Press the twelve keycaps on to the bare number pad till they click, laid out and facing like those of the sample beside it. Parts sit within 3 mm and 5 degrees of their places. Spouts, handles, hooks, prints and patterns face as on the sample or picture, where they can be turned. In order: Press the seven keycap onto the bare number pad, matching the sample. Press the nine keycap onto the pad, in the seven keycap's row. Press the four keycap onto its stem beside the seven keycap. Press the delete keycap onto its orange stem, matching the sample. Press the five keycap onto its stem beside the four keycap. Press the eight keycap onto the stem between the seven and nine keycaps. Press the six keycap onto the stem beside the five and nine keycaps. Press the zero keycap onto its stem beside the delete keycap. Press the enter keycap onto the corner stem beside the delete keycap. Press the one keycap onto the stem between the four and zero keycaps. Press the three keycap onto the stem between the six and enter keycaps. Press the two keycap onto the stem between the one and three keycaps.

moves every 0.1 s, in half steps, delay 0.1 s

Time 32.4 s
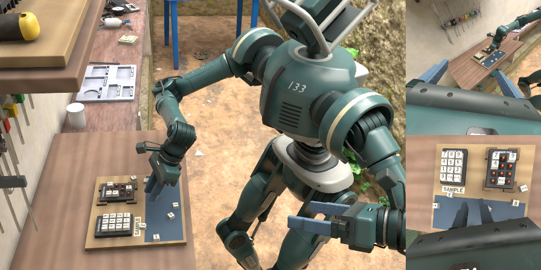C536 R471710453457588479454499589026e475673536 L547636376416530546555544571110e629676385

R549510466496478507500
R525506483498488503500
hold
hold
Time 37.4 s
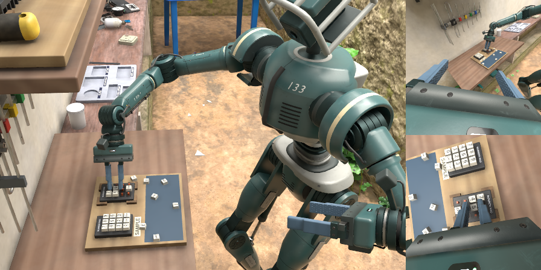C536 R439714468505585448400500490020e471662564 L547636376416530546555544571110e629676385

R500498500500500500507
R502488501500496500500
R505474503500490500500
R515474510502474501500
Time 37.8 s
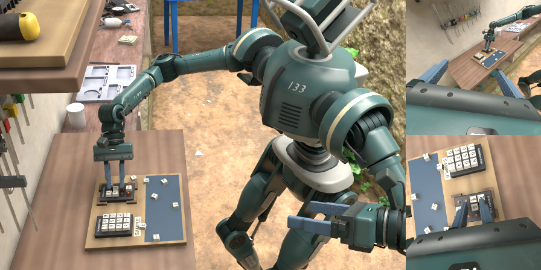C536 R440712468506585448401500488027e471661564 L547636376416530546555544571110e629676385

R526488515504452501500
R538500523504430501500
R548502529505414503500
R550500533504406505500
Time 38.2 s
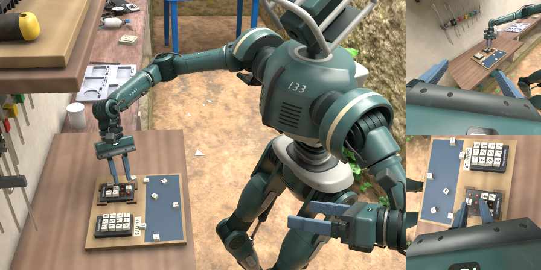C536 R446710472525587457413500450027e470660562 L547636376416530546555544571110e629676385

R551500536504404505500
R549504535504402505500
R548510537504404505500
R539510531504420505500
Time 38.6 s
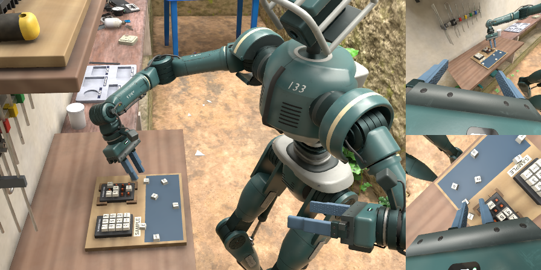C536 R457710480544589485467500405027e469659555 L547636376416530546555544571110e629676385

R528510523502442504500
R514508512499468502500
hold
hold
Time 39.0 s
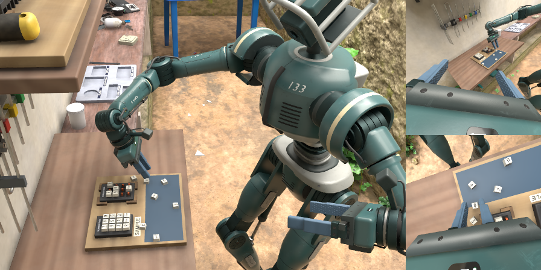C536 R462712484544590501503500400027e469659552 L547636376416530546555544571110e629676385

hold
R500516500502500501500
R500530500
R500530500
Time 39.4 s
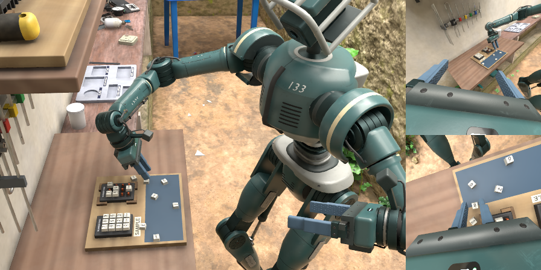C536 R462714484544590502504501400027e469659551 L547636376416530546555544571110e629676385

R500522500
R500514500
R500508500500500500483
hold
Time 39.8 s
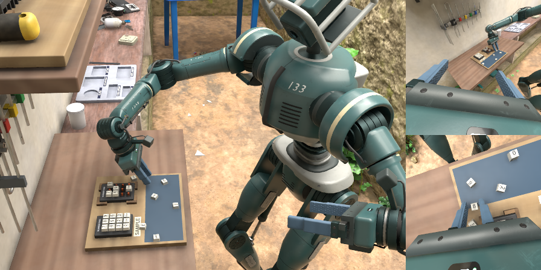C536 R462719484544590502503501400026e469661551 L547636376416530546555544571110e629676385

hold
hold
R500496500
R498476499500506500494
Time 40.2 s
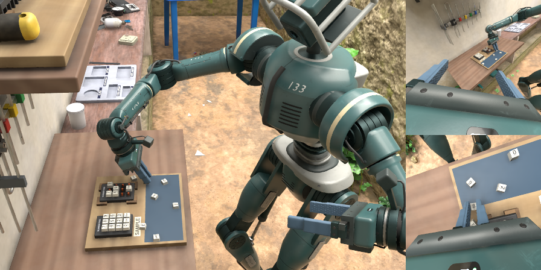C536 R462719484544590502504501400015e469661551 L547636376416530546555544571110e629676385

R495458497500516500504
R489458491500536500500
R484470484498558499500e499484533
R476484482498580499500e503492543
